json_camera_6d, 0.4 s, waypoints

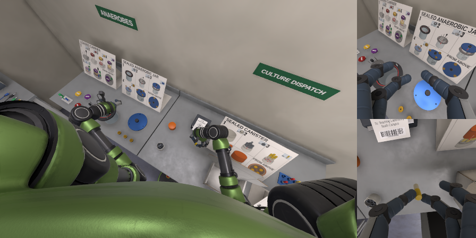R 115 150 832, -8 54 84, 84 49 -24, 23, tips 0 -9 143, 12 49 146, -12 14 146. L -387 -106 769, -16 -41 90, 99 -7 14, 33, tips 0 17 145, 12 -49 146, -12 -16 147. Base. Camera 1789, 0 -45 -89
{"right": {"position": [0.115, 0.150, 0.832], "rotation": [0.543, -0.685, 0.485, 0.836, 0.494, -0.239], "gripper": 0.023, "thumb": [0.000, -0.009, 0.143], "index": [0.012, 0.049, 0.146], "middle": [-0.012, 0.014, 0.146]}, "left": {"position": [-0.387, -0.106, 0.769], "rotation": [-0.004, -0.911, -0.412, 0.987, -0.070, 0.145], "gripper": 0.033, "thumb": [0.000, 0.017, 0.145], "index": [0.012, -0.049, 0.146], "middle": [-0.012, -0.016, 0.147]}, "base": [0.000, 0.000, 0.000]}

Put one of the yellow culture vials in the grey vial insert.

{"right": {"position": [-0.060, 0.146, 0.858], "rotation": [0.477, -0.765, 0.433, 0.878, 0.439, -0.193], "gripper": 0.010, "thumb": [0.000, -0.004, 0.141], "index": [0.012, 0.050, 0.147], "middle": [-0.012, 0.007, 0.143]}, "left": {"position": [-0.387, -0.106, 0.769], "rotation": [-0.003, -0.911, -0.413, 0.987, -0.069, 0.145], "gripper": 0.032, "thumb": [0.000, 0.017, 0.145], "index": [0.012, -0.050, 0.147], "middle": [-0.012, -0.016, 0.146]}, "base": [0.000, 0.000, 0.000]}
